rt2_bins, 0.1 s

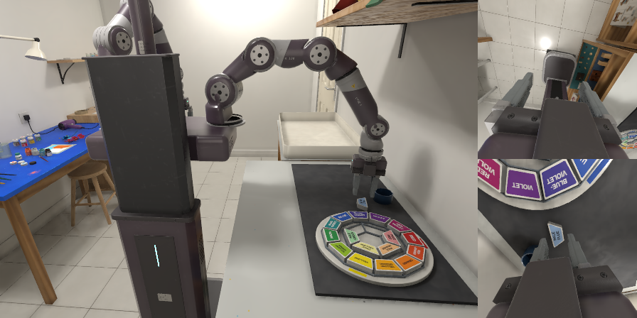R 9 -647 885, 0 1 -100, 19 98 1, 41. L 343 70 1023, 0 0 -100, 0 -100 0, 94. Base. Camera -816 -339 1342, 92 11 -38, 11 -99 -4

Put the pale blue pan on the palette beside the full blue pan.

0 128 128 127 128 128 128 145 128 128 128 128 128 128 0 128 128 128
